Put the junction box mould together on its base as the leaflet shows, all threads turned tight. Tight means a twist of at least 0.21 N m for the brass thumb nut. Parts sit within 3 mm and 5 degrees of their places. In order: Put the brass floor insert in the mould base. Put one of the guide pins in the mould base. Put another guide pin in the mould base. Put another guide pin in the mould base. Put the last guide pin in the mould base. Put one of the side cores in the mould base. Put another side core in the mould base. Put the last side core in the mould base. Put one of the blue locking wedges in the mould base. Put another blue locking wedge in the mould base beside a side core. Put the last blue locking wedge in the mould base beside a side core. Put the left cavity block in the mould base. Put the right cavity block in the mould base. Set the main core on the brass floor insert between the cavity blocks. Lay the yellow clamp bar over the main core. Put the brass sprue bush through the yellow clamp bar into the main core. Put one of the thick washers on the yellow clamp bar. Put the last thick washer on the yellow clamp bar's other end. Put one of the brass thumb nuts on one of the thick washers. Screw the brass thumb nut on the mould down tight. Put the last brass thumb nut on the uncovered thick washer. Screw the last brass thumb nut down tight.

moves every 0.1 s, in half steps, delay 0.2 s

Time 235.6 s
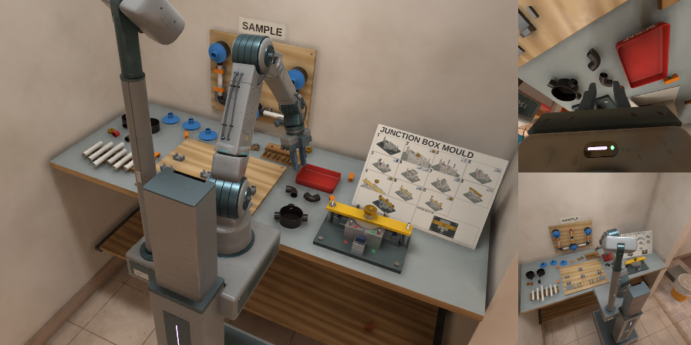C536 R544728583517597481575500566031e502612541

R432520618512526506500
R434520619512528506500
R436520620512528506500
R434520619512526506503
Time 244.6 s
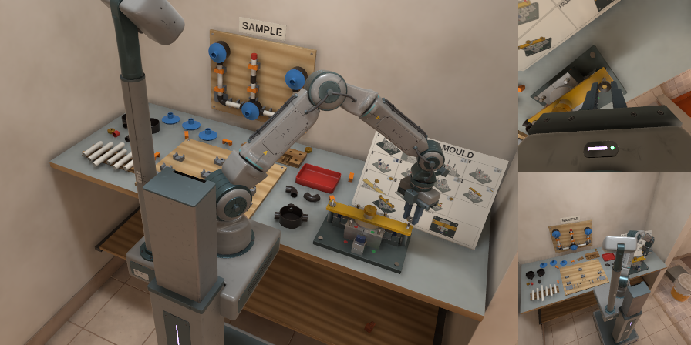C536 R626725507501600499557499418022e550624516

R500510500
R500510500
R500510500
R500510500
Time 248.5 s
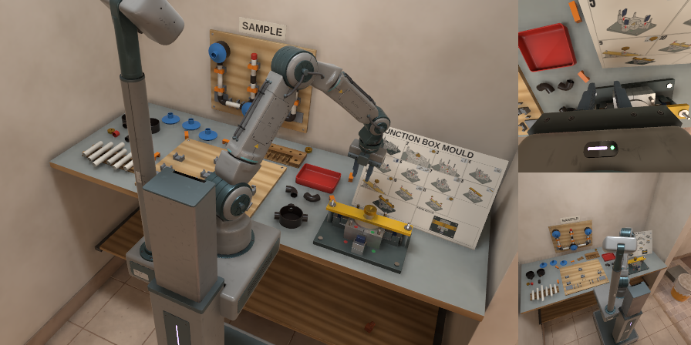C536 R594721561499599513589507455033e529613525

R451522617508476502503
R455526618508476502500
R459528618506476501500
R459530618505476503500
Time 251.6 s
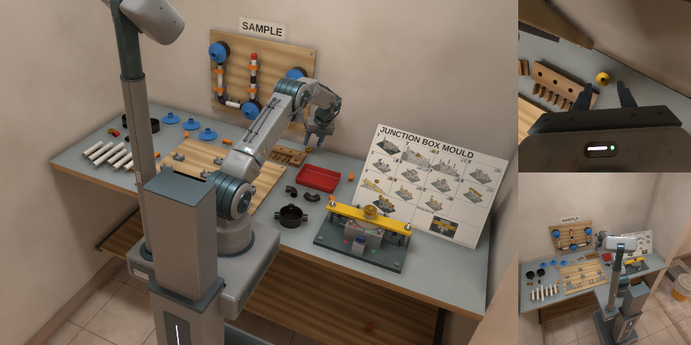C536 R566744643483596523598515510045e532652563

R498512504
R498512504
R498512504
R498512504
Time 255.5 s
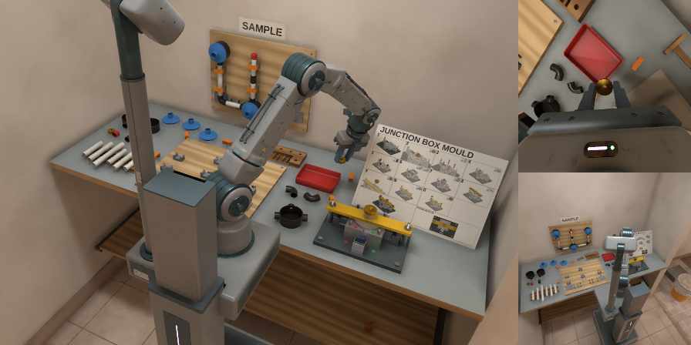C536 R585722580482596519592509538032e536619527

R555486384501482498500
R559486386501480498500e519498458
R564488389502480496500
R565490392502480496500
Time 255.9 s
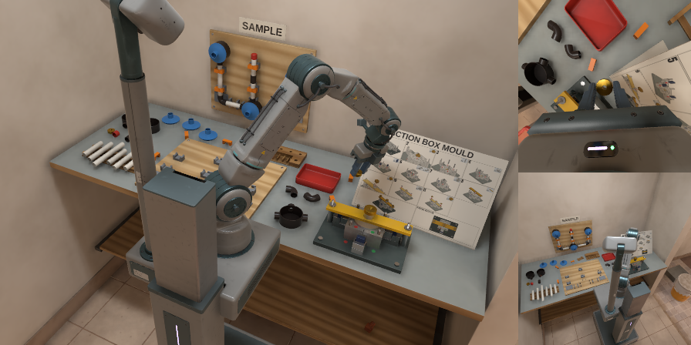C536 R597718553482597517585507552032e540615513

R569492392502478496500
R573492394502478496500
R573492394502478496500
R571494397502480496500
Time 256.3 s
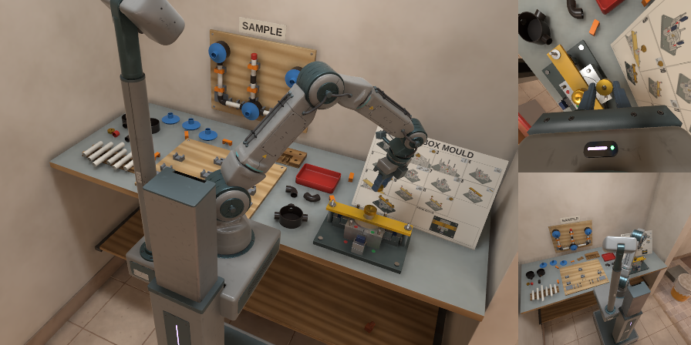C536 R608716534482597516578504563032e544617507

R567500404502480496500
R559508416504482497500
R541520442503488499500
R522526466501494498500
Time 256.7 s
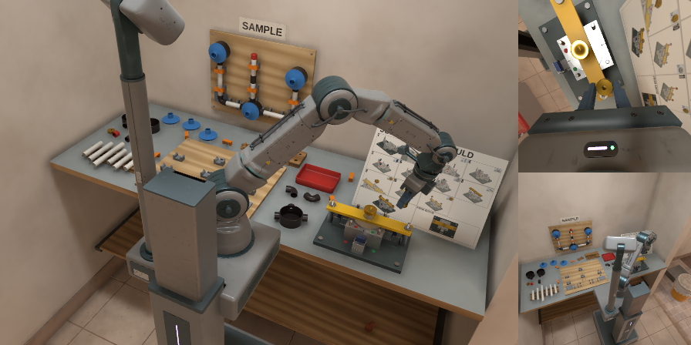C536 R622716513481597515568502573032e553622498

R507518490
R503506499
hold
hold
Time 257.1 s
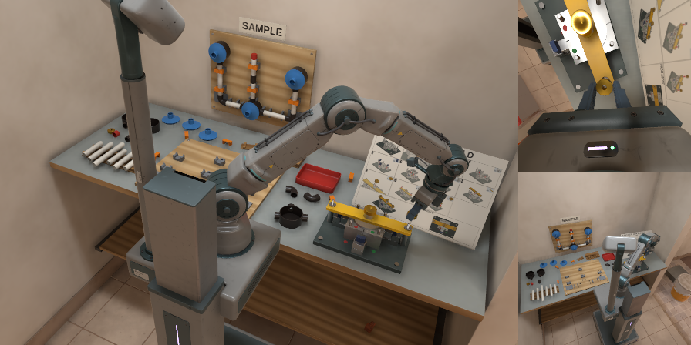C536 R626720507482597515565500576032e558627494

hold
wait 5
R498502499499500502500
R498506499498500504500
R498510499496500503500
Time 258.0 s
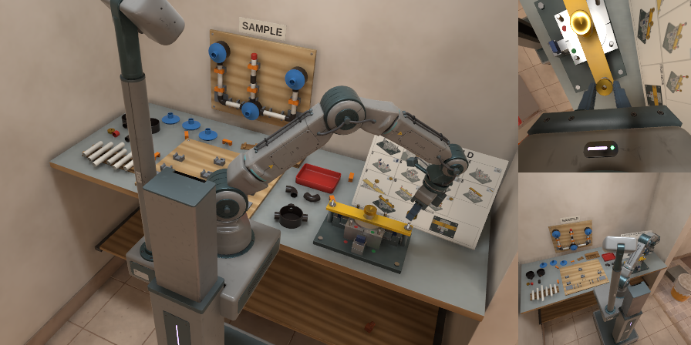C536 R626720507481597515565501576032e558627494

R500512500495500504500
R498512499495500504500
R499512497495500504500
R499512497495500504500
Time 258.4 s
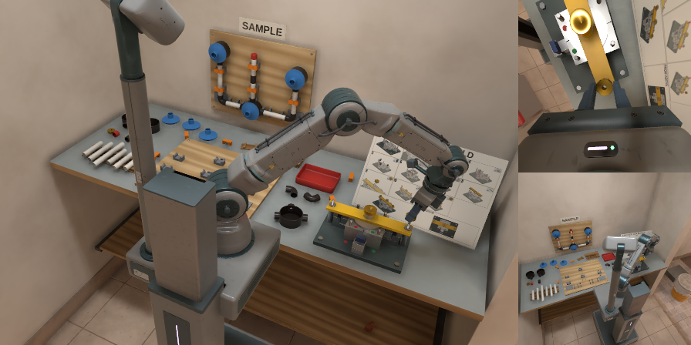C536 R626722507479597513565504576032e559628495

R498510499
R500508500
R500508500
R500510500
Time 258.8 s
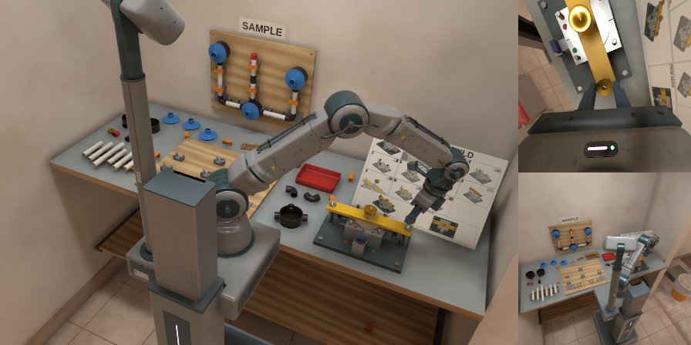C536 R626724507476597511565508576032e561631496

R499512502
R500512500
R500510500
R500512500
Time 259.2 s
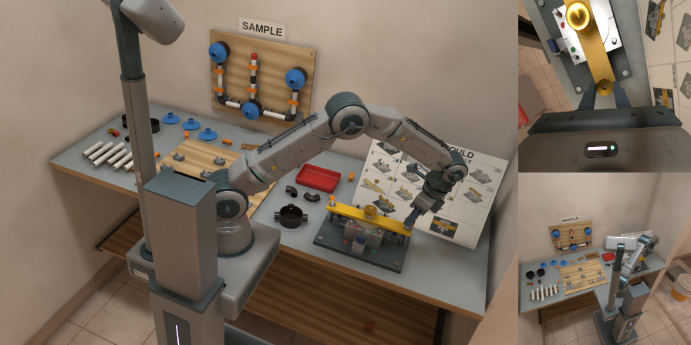C536 R626727507476597511565507576032e561632496

R500510500
R498508499
R498504499
R500500500
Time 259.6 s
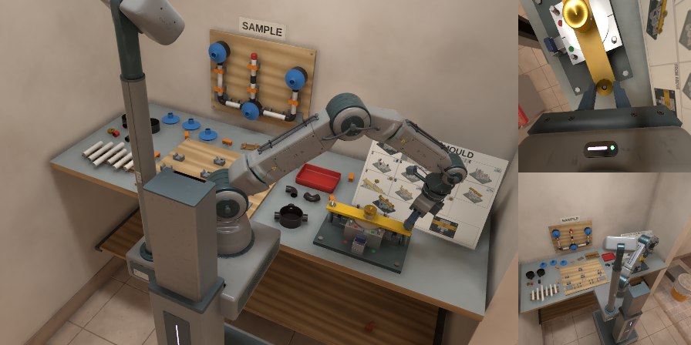C536 R626728507477597511565507576031e562632496

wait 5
R498500499500500500513
hold
hold
hold
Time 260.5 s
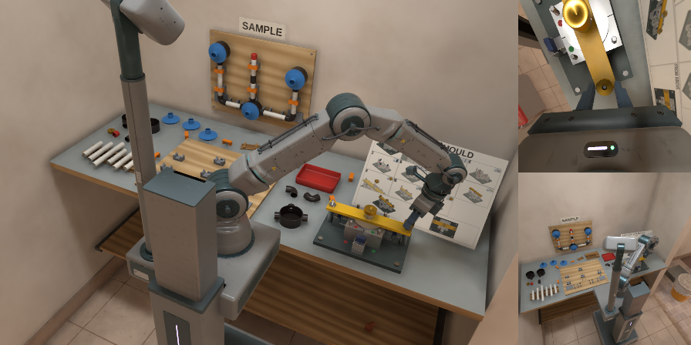C536 R626728507477597511565507576044e562632496

hold
R500500500499500497500
R500500500497500492500
R499502502494500486500
R499502502490498479500
R499502502490498477500
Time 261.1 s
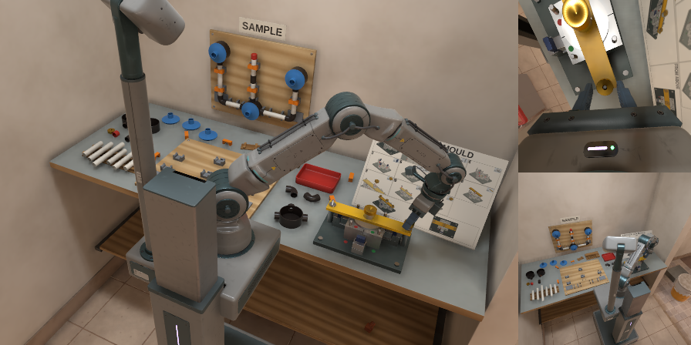C536 R626728507480597510565506576044e560630497

R500500500490500477500
R500500500492500480500
R501500498494500486500
R500502500
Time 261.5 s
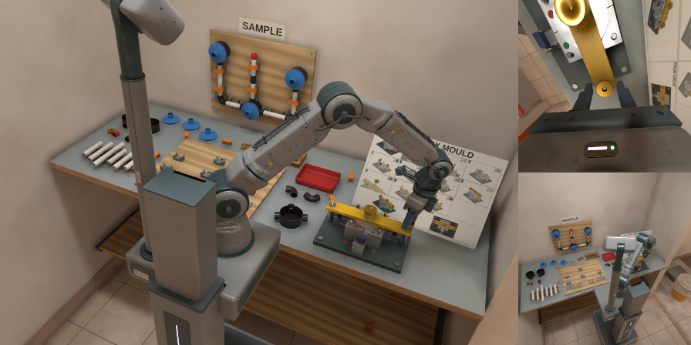C536 R626729507493600503565502576044e555625499

R500500500497500496500
hold
R500500500500500500460
R500500500500500500460
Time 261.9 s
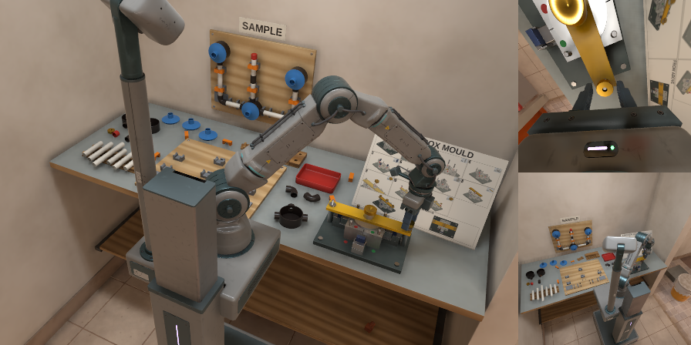C536 R626729507500600500565500576044e553623501

R500500500500500500467
hold
hold
hold
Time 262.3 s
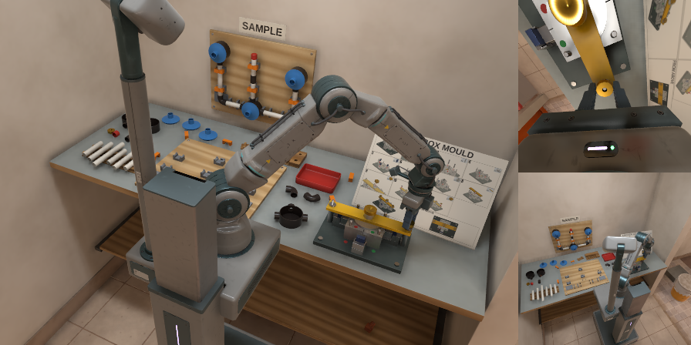C536 R626729507500600500565500576031e553623501

R501500498500544500500
R501500498500588500500
R501500498500612500500
R499500497500612500500
R499500497498612499500
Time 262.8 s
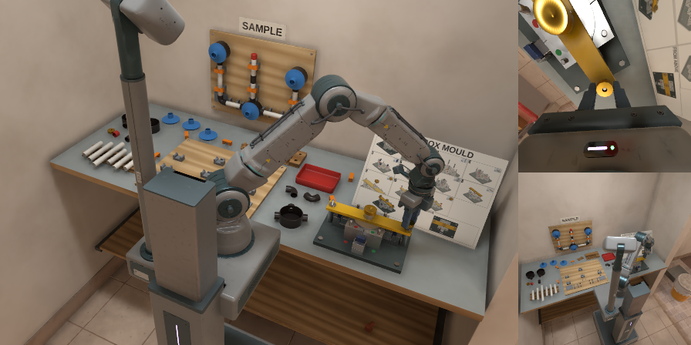C536 R626729507500600500584500555031e553623503

R499500497498614499500
R499500497498614499500
R497500496498614499500e496510543
R496500498498614499500
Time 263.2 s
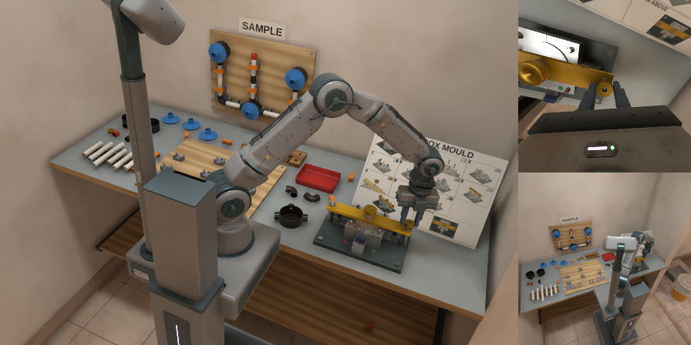C536 R626729507500600500596500471031e552625511

R496500498498614499500
R496500498498612499500
R496500498498612499500
R496500498498614499500
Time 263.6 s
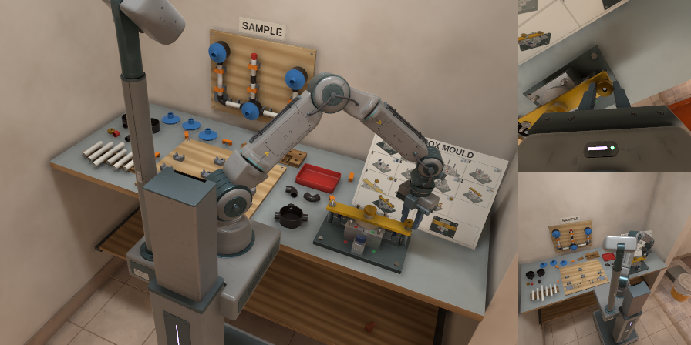C536 R627729507500600501547500412031e551627519

R496500498498614499500e496520543
R496498500500612500500
R496498500500612500500
R496498500500614500500
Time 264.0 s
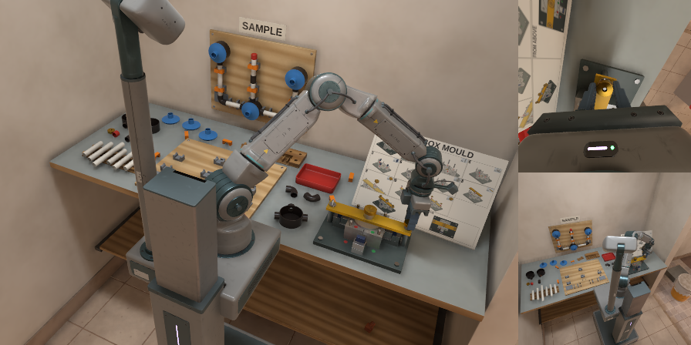C536 R627729507501600500472501404031e551630526

R496498500500614500500
R496498503500612500500e497530541
R496498503500612500500
R496498503498614499500
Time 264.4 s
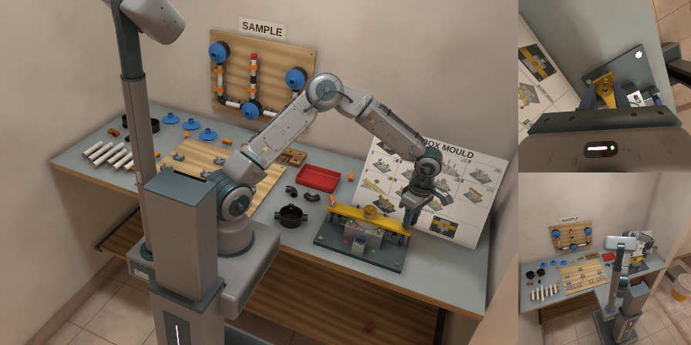C536 R626729506500600500412500452031e550635533

R498498504498614499500
R498498504500612500500
R499498502501612498500
R499498502499612497500e498532530
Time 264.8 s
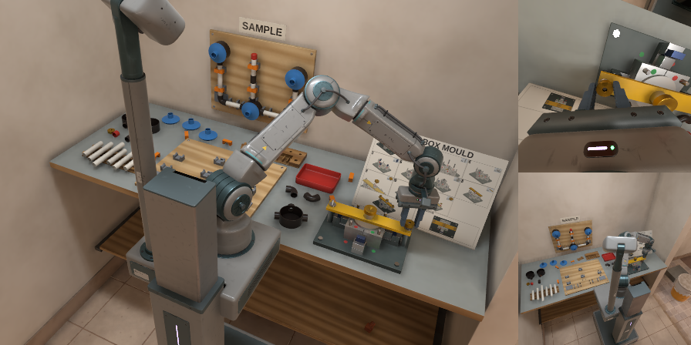C536 R626730506500600500402500518031e550639538

R501498503499606497500
R501498503499570497500
hold
hold
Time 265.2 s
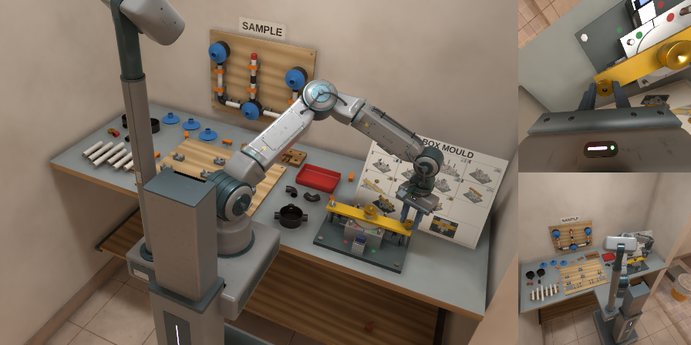C536 R626730507499600500448499585031e551646544

hold
R500500500500500500500
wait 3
R499500502500500500510
R499500502500500500509
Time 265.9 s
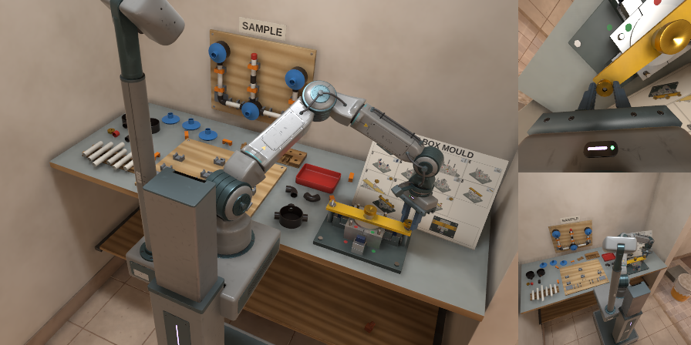C536 R626730507499600500453499588031e551646544

R500500500
hold
R501500498500482500500
R500498500500442500500
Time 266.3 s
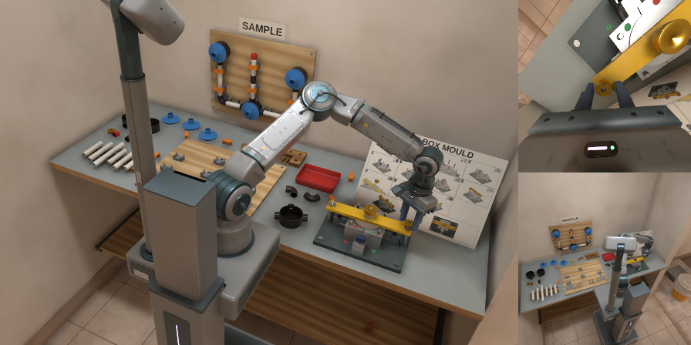C536 R626730507499600500453499588040e550646544

R500496500500404500500
R500498500500386500500e499470477
R500500500500384500500
R499502502500384500500
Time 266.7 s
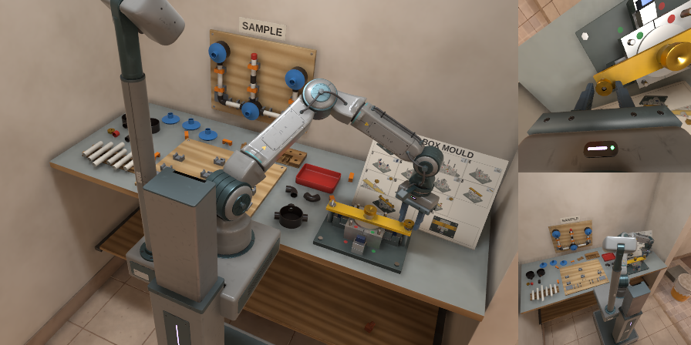C536 R626729507500600500426500567040e550643541

R500500500500384500500
R500498500501382503500
R502498501501384503500e503478468
R502500501499384502500
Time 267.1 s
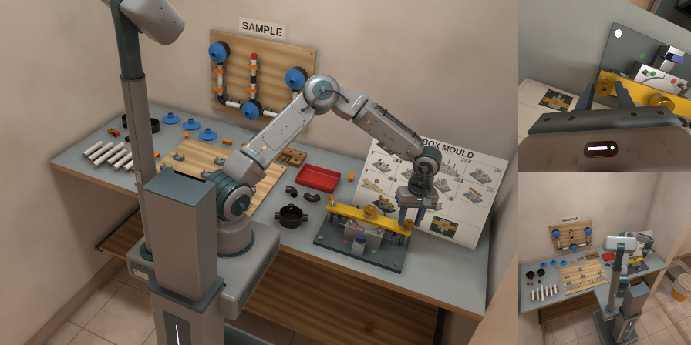C536 R626729507501600500402500483040e550635534

R500500500500384500500
R498500499500384500500
R499500497502384501500
R499500502501384503500
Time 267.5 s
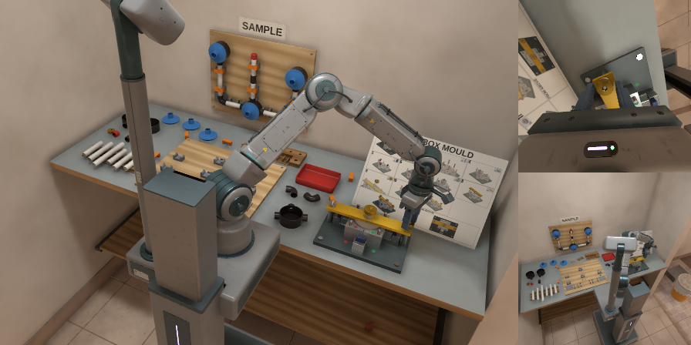C536 R626729507500600500445500417040e550631527

R500500500499384502500e505486469
R500500500500384500500
R500502500500384500500
R500500500502384501500
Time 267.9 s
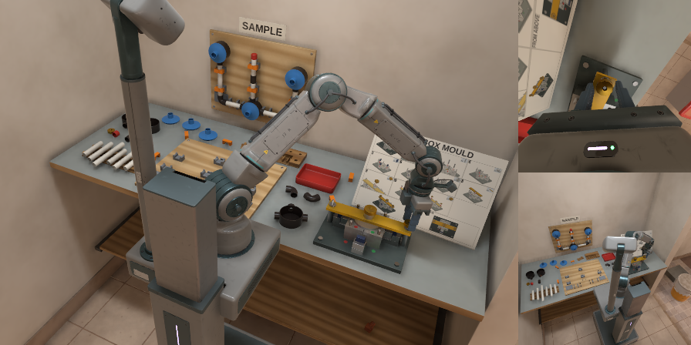C536 R626729507500600500522500402040e551627520

R500500500499384502500
R500500500500384500500
R500500500500384500500e503492468
R498500499502384501500
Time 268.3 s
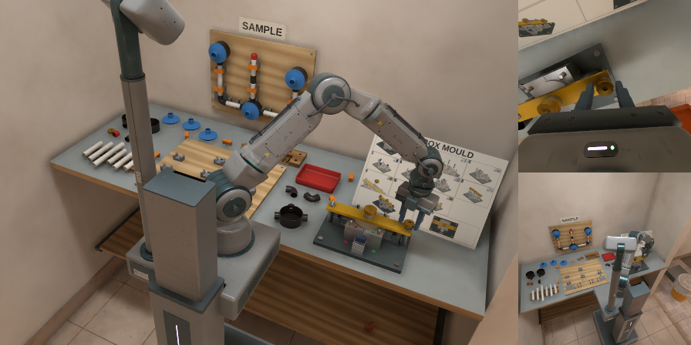C536 R626729507500600500580500440040e552625514

R500500500501400503500
R500500500500442500500
R500500500500480500500
hold
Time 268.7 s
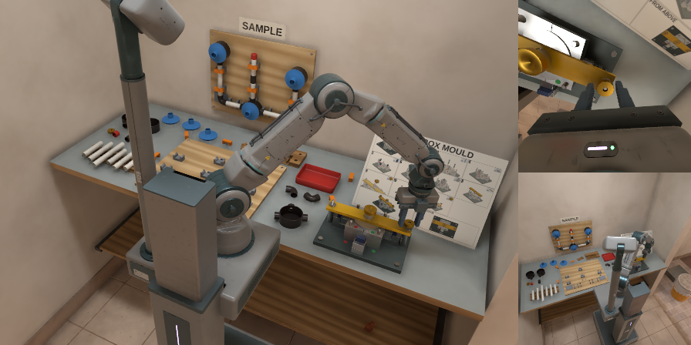C536 R626729507500600500599500513040e552624507

R499498502500500500460
R500500500
hold
hold
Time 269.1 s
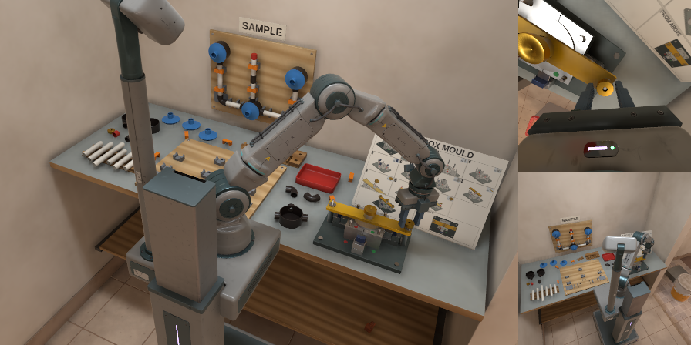C536 R626729507500600500598500522030e552624506

R498500499500516500500
R498500499500556500500
R498500499500592500500
R498500499500610500500
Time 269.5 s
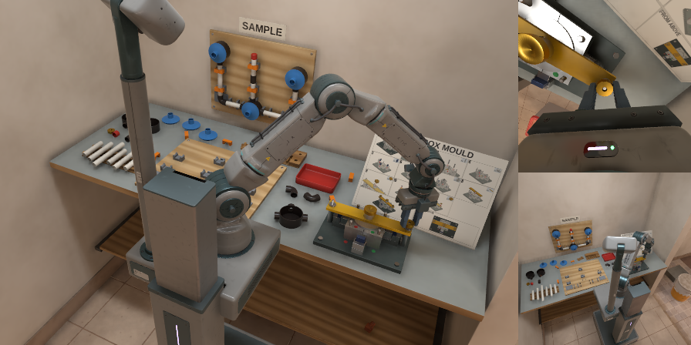C536 R626729507500600500598500519030e552624506

R498500499498614499500e494510542
R498500499498614499500
R498500499498614499500
R498498499498612499500
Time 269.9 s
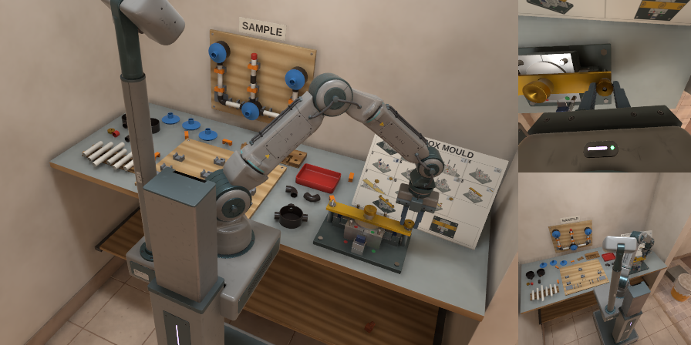C536 R626729507500600500588500452030e552625512

R498498499498612499500
R498498499498612499500
R498498499498612499500e495518545
R498498499498612499500
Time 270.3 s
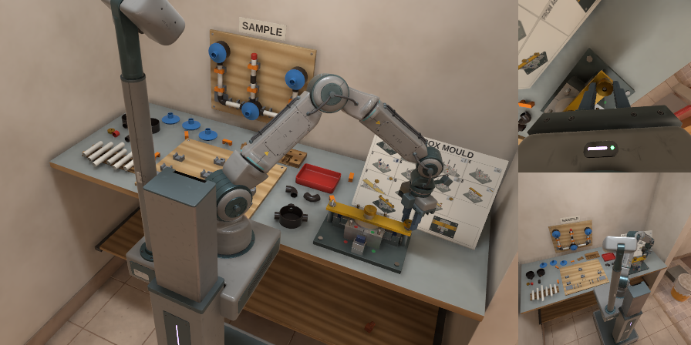C536 R626730507500600501529501404030e551627519

R498498499498612499500
R497498501498614499500
R497498501498614499500
R497498501498612499500
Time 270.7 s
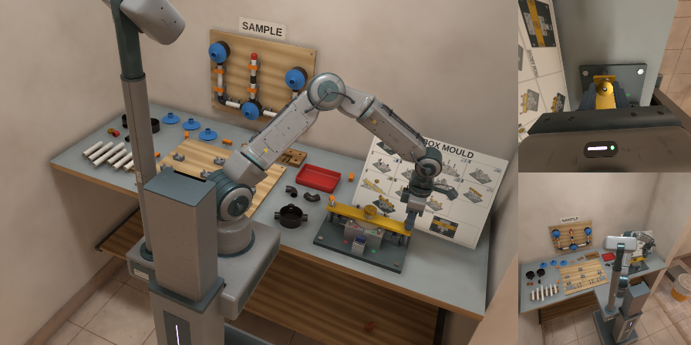C536 R626730507500600501453501411030e551631527

R497498501498612499500e496530538
R497498501498612499500
R497498501498612499500
R497498501500612500500
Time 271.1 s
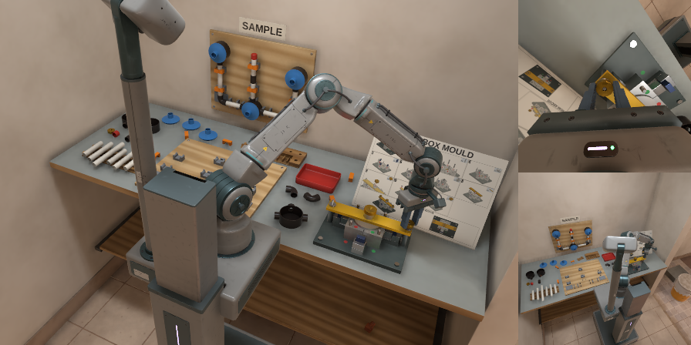C536 R626730507500600500402500480030e550637536

R499498502500612500500
R499496502498612499500e500532531
R499496502498612499500
R499496502498612499500
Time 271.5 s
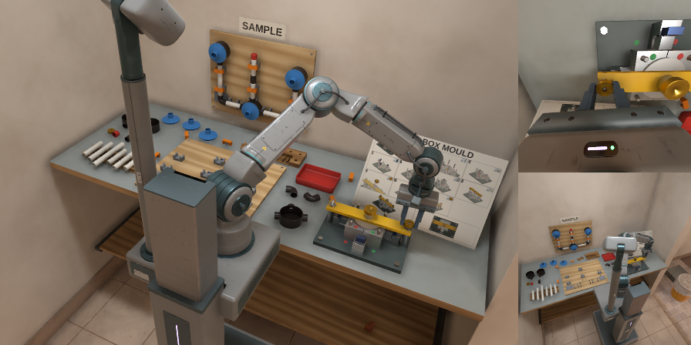C536 R626730507500600500416500554030e550643541

R499496502499612497500e500532527
R499496502499612497500
R499496502498596499500
R499496502498556499500
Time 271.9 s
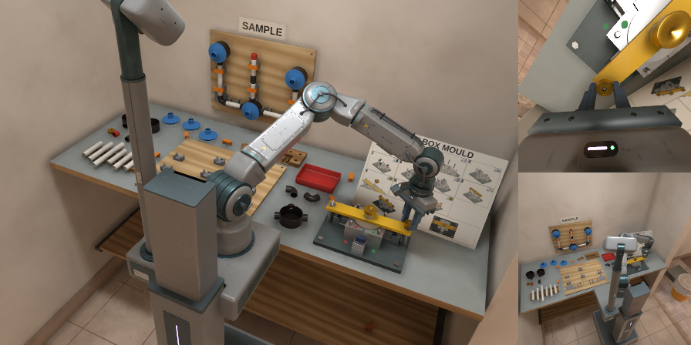C536 R626730507499600500478499598030e551649546

R500496500498520499500
hold
hold
R499496502498500499510
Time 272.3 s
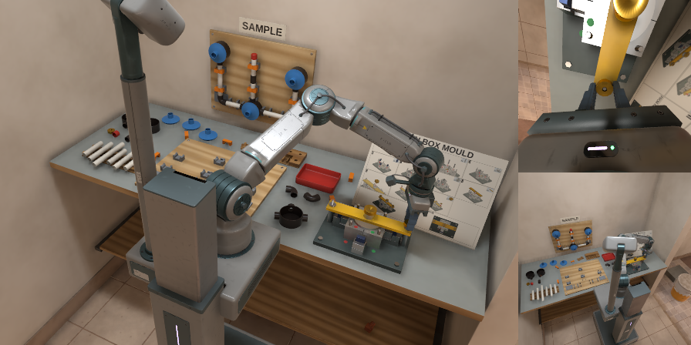C536 R626730507500600501513500599030e551651547

hold
hold
R499500497
R499502497500482500500
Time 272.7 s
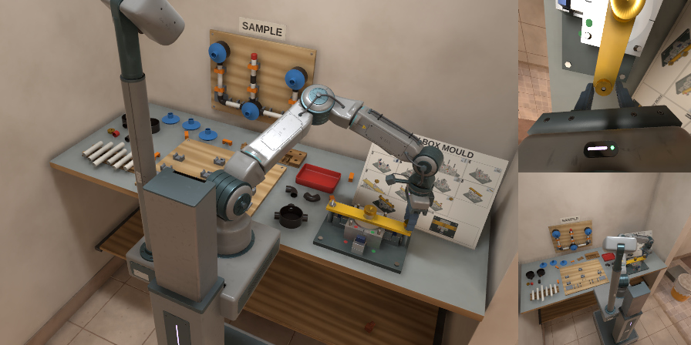C536 R626729507500600500513500599040e550651547

R499500497500444500500
R500500500500408500500e501478485
R501500498499392502500
R500500500499388502500
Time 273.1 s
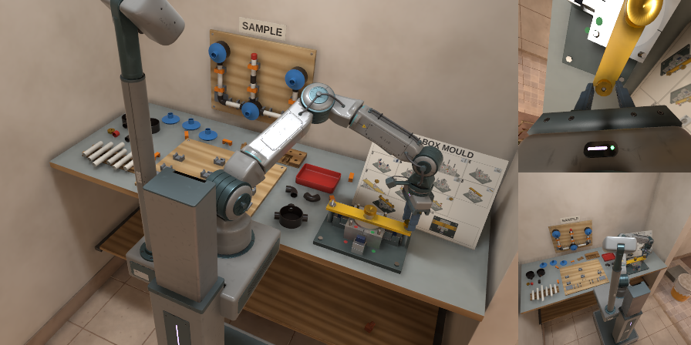C536 R626730507500600500480500598040e550648546

R500498500499388502500
R500500500502388501500e499472475
R500500500501388503500
R500500500499388502500
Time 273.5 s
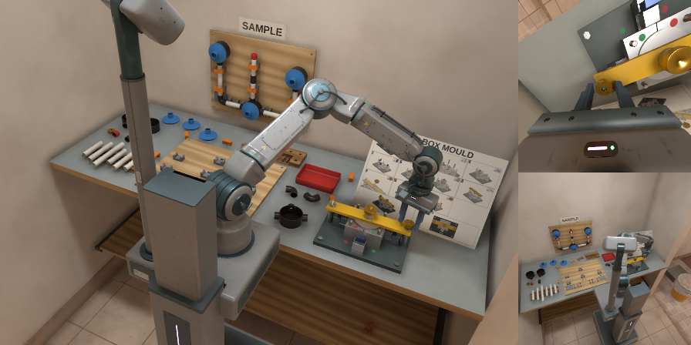C536 R626730507500600500417500556040e550642541

R500498500500390500500
R498500499502390501500
R500500500501390503500e501478471
R500500500499388502500
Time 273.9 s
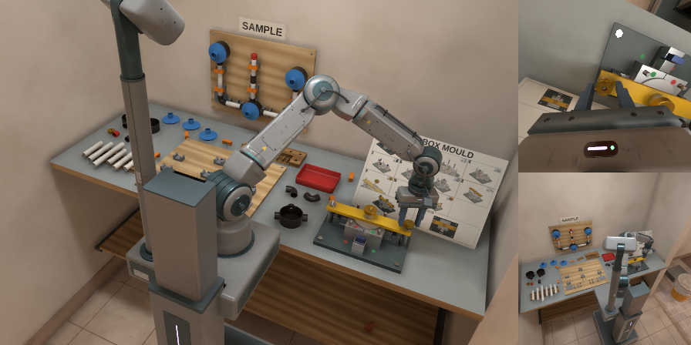C536 R626730507500600500400500492040e550638537

R500500500500388500500
R500500500502388501500
R499500497501390503500
R500500500499390502500e502482470
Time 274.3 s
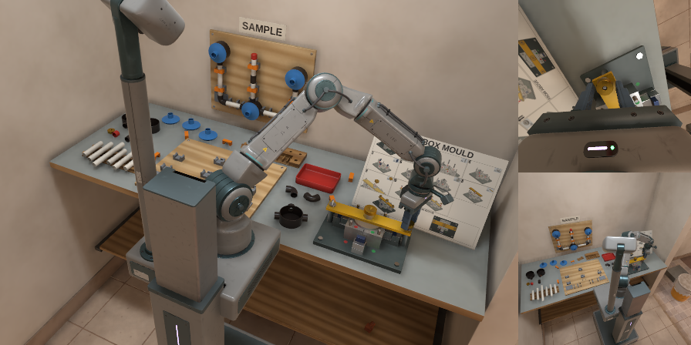C536 R626730507500600500442500418040e550632528

R500500500500388500500
R500500500500388500500
R500500500502388501500
R500500500502390501500
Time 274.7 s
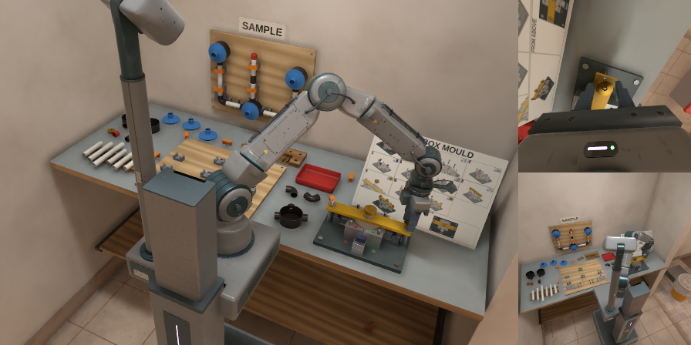C536 R626730507500600500516500401040e551628521

R500500500500390500500e504490471
R500500500500390500500
R499500502499388502500
R500500500500388500500
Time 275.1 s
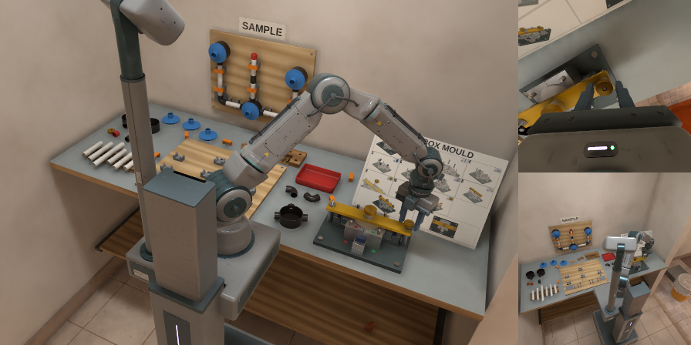C536 R626730507500600500580500440040e551626514

R500500500502388501500
R498500499502406501500
R500500500500444500500
hold
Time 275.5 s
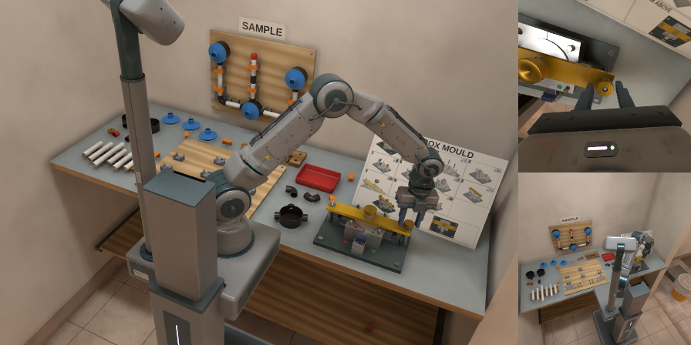C536 R626730507500600500600500510040e552624507

hold
R500498500500502500460
hold
hold
